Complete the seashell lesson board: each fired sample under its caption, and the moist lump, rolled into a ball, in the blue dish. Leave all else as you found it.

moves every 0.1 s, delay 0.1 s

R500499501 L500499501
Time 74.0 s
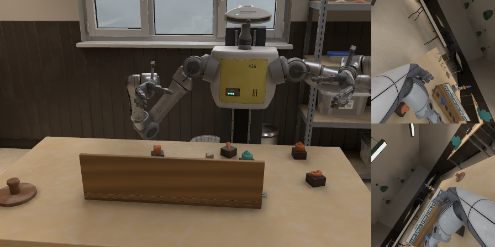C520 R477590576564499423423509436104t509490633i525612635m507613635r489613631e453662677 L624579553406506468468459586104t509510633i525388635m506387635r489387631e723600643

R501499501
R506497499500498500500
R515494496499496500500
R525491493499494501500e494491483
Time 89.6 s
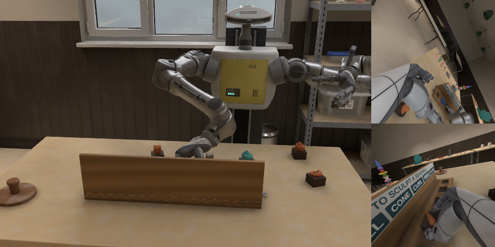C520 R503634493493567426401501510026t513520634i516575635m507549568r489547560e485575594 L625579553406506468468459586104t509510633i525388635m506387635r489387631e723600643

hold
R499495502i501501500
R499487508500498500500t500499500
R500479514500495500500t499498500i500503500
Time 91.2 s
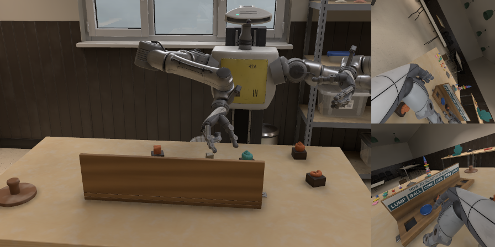C520 R537617519539566436414501448045t512508634i517593635m507547580r489543571e468559605 L625579553405506468468459586104t509510633i525388635m506387635r489387631e723600643

R534499523499481500500
R535499523499481500500
R535499523500482499500
R535500523500482499500e504499498
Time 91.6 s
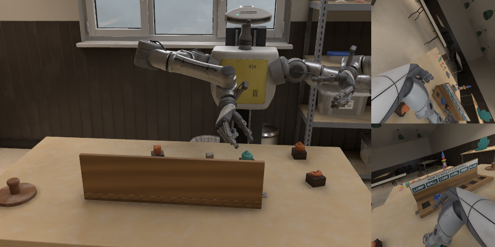C520 R551617528553565446429500430045t512508634i517593635m507547580r489543571e467558605 L625579553405506468468459586104t509510633i525388635m506387635r489387631e723600643

R536500523500482499500e506498497
R539500525500481499500
R539503524500481499500
R536506523500482500500
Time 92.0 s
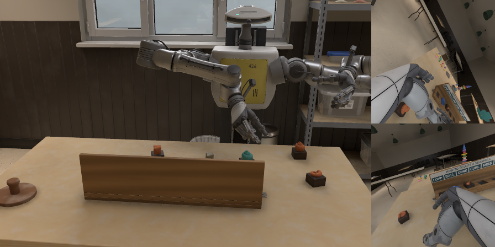C520 R571617539568565465454501411045t512508634i517593635m507547580r489543571e470557604 L625579553406506468468459586104t509510633i525388635m506387635r489387631e723600643

R530509519500482500500
R525513515500482499500
R524519512499482499500e509512493
R526522511499483499500
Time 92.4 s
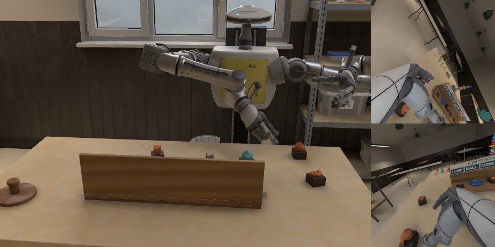C520 R584622547575565484479501402045t512508634i517593635m507547580r489543571e473561601 L625579553406506468468459586104t509510633i525388635m506387635r489387631e723600643

R522518507500487499500
R514511503500491500500
R506505501500495500500
hold
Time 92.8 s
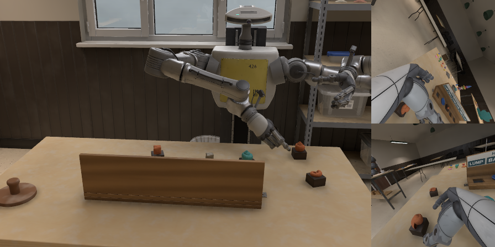C520 R593629550576565497496500400045t512508634i517593635m507547580r489543571e478564598 L625579553406506468468459586104t509510633i525388635m506387635r489387631e723600643

hold
hold
R513507501500501500500i500498500
R526515501500502500500t501504500i500495500
R529516501t501507500i500492500
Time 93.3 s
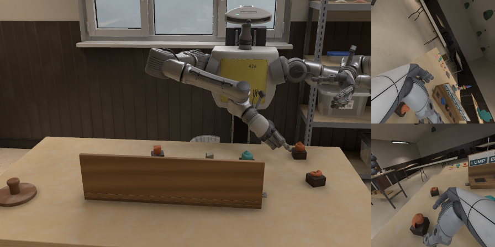C520 R595631550577564498497500400045t512508634i517592635m507547580r489543571e480566597 L624579553406506468468459586104t509510633i525388635m506387635r489387631e723600643

R522512501t502510500i500490500
R512506501t502510500i500489500
R505502501t501508500i499489500
R501500501t501507500i500495500
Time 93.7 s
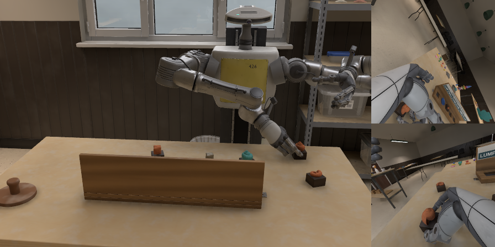C520 R605636549576564497496500400030t513518634i517581636m507547580r489543571e489573593 L625579553406506468468459586104t509510633i525388635m506387635r489387631e723600643

Rt499496500i500499500
Rt500502499i501493498m500500499r500500499
Rt500509498i501487497m500500497r500500497
Rt501514497i502485496m500500496
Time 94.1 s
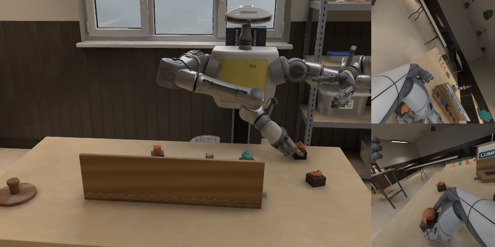C520 R605637549577564497495500400026t513519634i517576635m507547579r489543571e489573593 L625579553406506468468459586104t509510633i525388635m506387635r489387631e723600643

Rt501514498r500500497
R499497501500501500500t501516498i502485497m500500497r500500497
R498486501500504500500t501516498m500500497r500500497e501489501
R495474501501507500500t501516498m500500497r500500497e502481502
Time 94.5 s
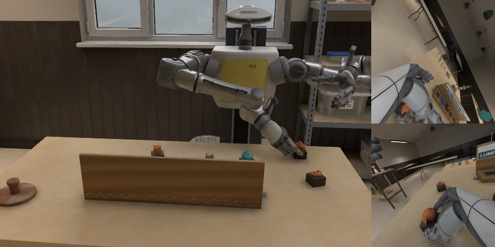C520 R605636549576564496494501400025t514520634i517575635m507547575r489543567e489573593 L625579553406506468468459586104t509510633i525388635m506387635r489387631e723600643

R486465499502511500500t501515497m500500497r500501497e496475505
R475462495503514500500t501515497i501484496m500500497r500501497e489473508
R464468492503515500500t501515497m500500497r500501497e482475511
R456478489503516500500t501515497m500501497r500501498e478481512
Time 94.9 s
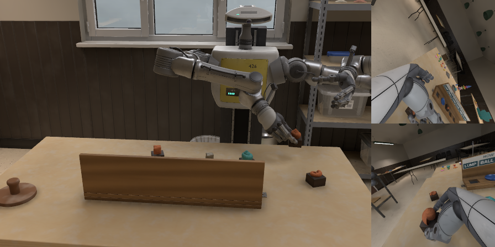C520 R598622547575565484477504403025t514520634i516575635m507547571r489544563e486563595 L625579553405506468468459586104t509510633i525388635m506387635r489387631e723600643

R452487487503515500500t501516497r500501498
R450492486503513500500t501516497m500501498r500502499
R449497485503513500500t501516497m500501499
R448499485503513500500t501516497
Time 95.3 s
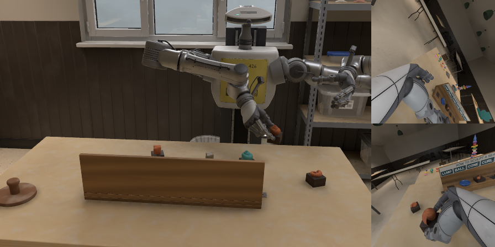C520 R577617541570565472457508410025t514520634i516575635m507548568r489546561e475557601 L625579553405506468468459586104t509510633i525388635m506387635r489387631e723600643

R449499486503514500500t501516497e477496514
R449499486503515501500t501516497e480495513
R450499486503515501500t501516497e480497513
R449499486503514500500t501516497e482498513
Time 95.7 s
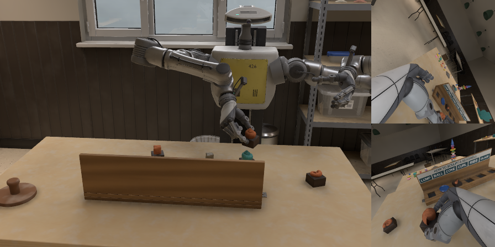C520 R554617534563567461439512422025t514520634i516575635m507549568r489547561e464556608 L625579553406506468468459586104t509510633i525388635m506387635r489387631e723600643

R449499486503514500500t500516497
R449499486503514501500t500516497
R450499486503515501500t500516497
R450499486503515500500t500516497
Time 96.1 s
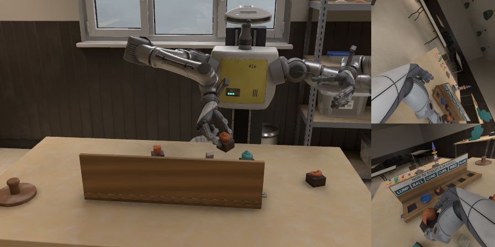C520 R535617529555569453426515435025t514520634i516575635m507549568r489547561e456555614 L624579553406506468468459586104t509510633i525388635m506387635r489387631e723600643

R450498485502514500500t500516497
R449498485502514501500t500516497
R450499486503515500500t500515497e495499505
R450499486503515500500t500515497
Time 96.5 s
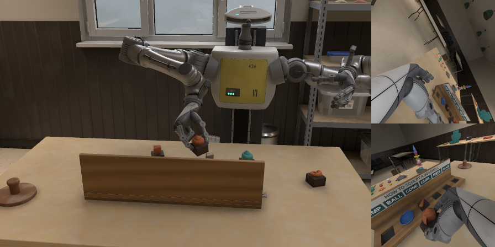C520 R512617522544571445413517453025t514520634i516575635m507549568r489547561e451556618 L624579553406506468468459586104t509510633i525388635m506387635r489387631e723600643

R451498486503514500500t500516497
R450499485503514501500t500516497i503485496
R449500485502513501500t499516497
R450502486502513500500t499516497
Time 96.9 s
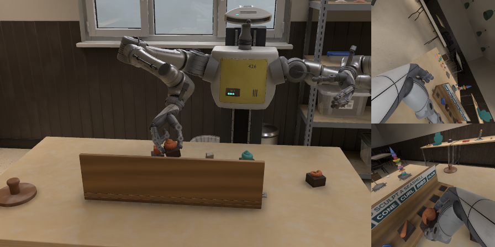C520 R488617515530574440405519476026t514520634i516574635m507549568r489547561e449556620 L625579553406506468468459586104t509510633i525388635m506387635r489387631e723600643

R452505486502514500500t499516497
R457508485503516501500t499516497
R465514479503516501500t499516497
R474518473502515500500t499516497
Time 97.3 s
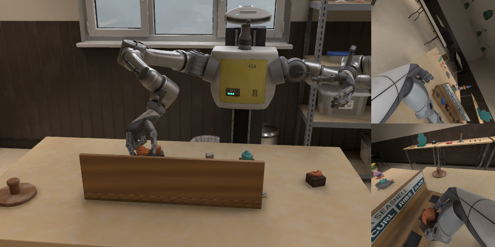C520 R469619509519576438402520495026t514520634i517574635m507549568r489547561e449560619 L624579553406506468468459586104t509510633i525388635m506387635r489387631e723600643

R485517474502512500500t499516497
R495511479501508501500t499516497
R500504489t499516497
Rt499516497
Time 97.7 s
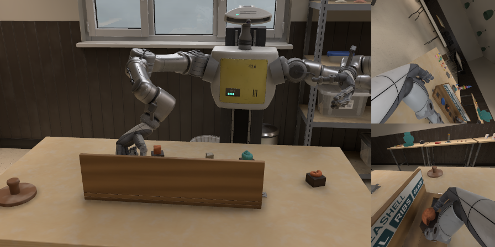C520 R461627498508579439403519513026t514520634i517574635m507549568r489547561e459567608 L624579553406507468468459586104t509510633i525388635m506387635r489387631e723600643

R500499501t499516497
Rt499516497
Rt499516497
R500504500499500499500t499516497
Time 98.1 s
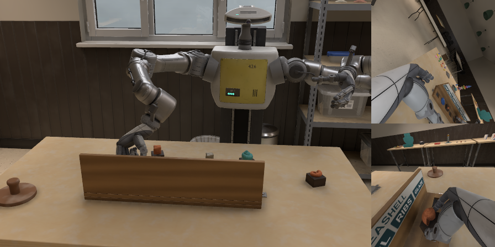C520 R461627497507579439403519513026t514520634i517574635m507549568r489547561e460567607 L624579553406506468468459586104t509510633i525388635m506387635r489387631e723600643

R500507500t499516497
R499506500t499516497
R499503500t500516497
R496501498t500516497
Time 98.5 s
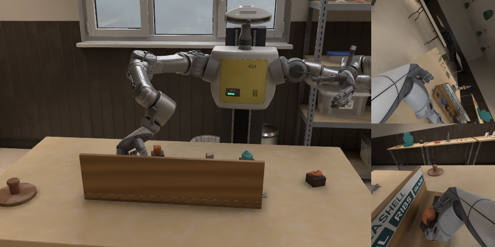C520 R461629497508578438403520513026t514520634i517574635m507549568r489547561e460569607 L624579553406506468468459586104t509510633i525388635m506387635r489387631e723600643

R494500497499500500500t500516497
R497501499497500502500t500516497
R500503502494500506500t500516497
R503506504491500509500t500516498
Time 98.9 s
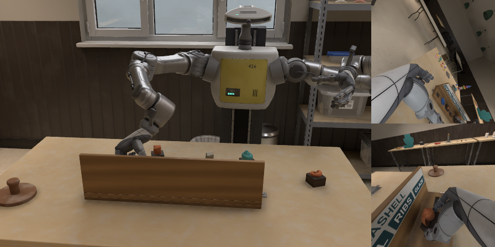C520 R459630496506576436402518512026t513519634i517574635m507549568r489547561e461569607 L625579553406506468468459586104t509510633i525388635m506387635r489387631e723600643

R504508505490500511500t500516497
R504509505489500511500t500517497
R505509505490500510500t500517497i501487497
R503505503494500506500t500517497e507501495
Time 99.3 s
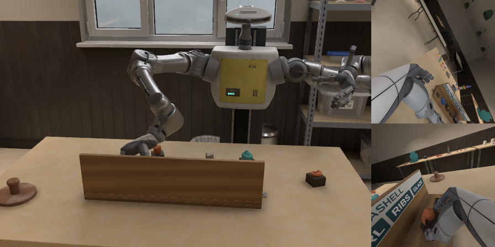C520 R461633497495566425401504511026t513519634i517574635m507549568r489547561e460568607 L625579553405506468468459586104t509510633i525388635m506387635r489387631e723600643

Rt500517497
R500500500t500516497i502486497
Rt500516497
Rt500512498i502489497
Rt500504499i501496499
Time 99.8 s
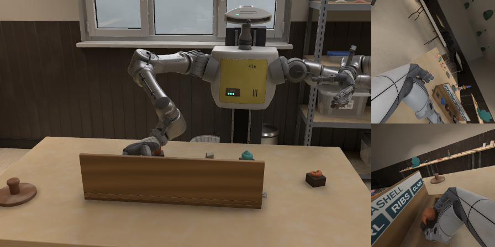C520 R461633498492564423401501511026t514520634i516575635m507549568r489547561e461568606 L625579553406506468468459586104t509510633i525388635m506387635r489387631e723600643

R500499500t500499500i499500500
hold
R500496502t500499500i500501500
R500487508500499500500t500499500
R501478515500497500500t500497500i501502500
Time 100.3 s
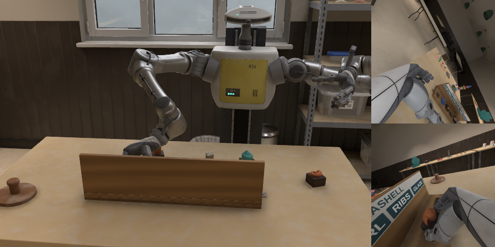C520 R462632498492564423401501510029t513518634i516577635m507549568r489547561e461568606 L625579553406506468468459586104t509510633i525388635m506387635r489387631e723600643

R506477523500496500500t499494500i500508500m500499504r500499503
R513480528500496500500t499492500i500512500m500499506r500498506
R525488532500495500500t499491500i500514500m500500506r500497507
R534496535500494500500m500500507r500498507
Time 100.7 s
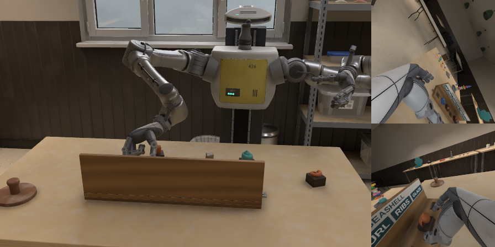C520 R466623508497563423400500505039t512511634i516586635m507548572r489545565e456560613 L624579553405506468468459586104t509510633i525388635m506387635r489387631e723600643

R539501537501494500500t500498500m500500506
R541501537501494500500t500501500m500499505r500500503
R541502537500494500500
R540502537500494500500e507493497
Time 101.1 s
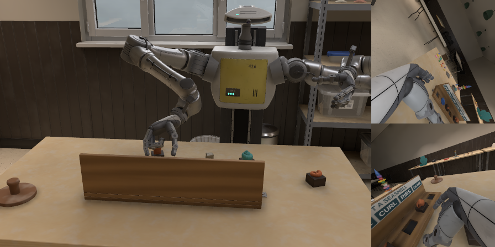C520 R484623523503564423400500496046t512508634i516593635m507547579r489543571e454555616 L625579553405506468468459586104t509510633i525388635m506387635r489387631e723600643

R541502537501494500500e510494494
R543502536501494500500e513495491
R546503531501493499500e518498487
R548503526501493499500e525500483
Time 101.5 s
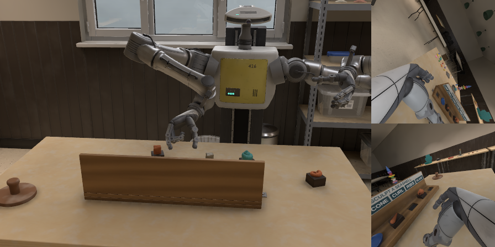C520 R503624538510564424401500487045t512509634i516593635m507547580r489543571e457552614 L625579553405506468468459586104t509510633i525388635m506387635r489387631e723600643

R551503521501494500500
R552502516500494500500
R553502511500494500500
R553503508500494500500
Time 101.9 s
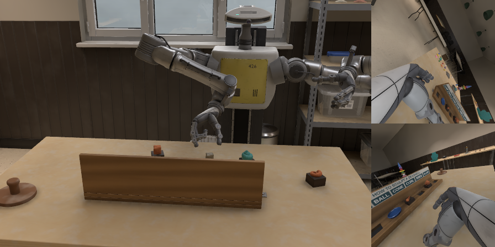C520 R522625545516564425402500479045t512509634i516593635m507547580r489543571e469552606 L625579553406506468468459586104t509510633i525388635m506387635r489387631e723600643

R552504505500494500500
R548505502500494499500
R536506497500495499500
R522506493500495500500
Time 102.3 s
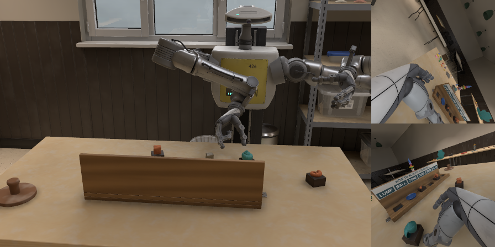C520 R545627546523564427404500470045t512509634i516593635m507547580r489543571e486556597 L625579553406506468468459586104t509510633i525388635m506387635r489387631e723600643

R509504494
R502501499
hold
hold
